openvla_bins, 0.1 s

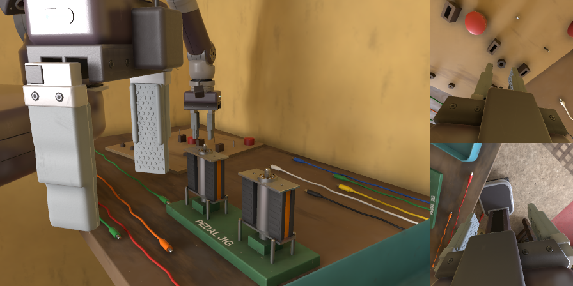R -68 25 272, 1 97 25, -29 24 -93, 94. L -33 -25 1075, 1 97 25, 97 5 -24, 32. Base. Camera 304, -1 -97 -25

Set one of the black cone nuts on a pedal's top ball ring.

128 128 128 128 128 128 255 128 133 129 128 128 128 87 128 128 128
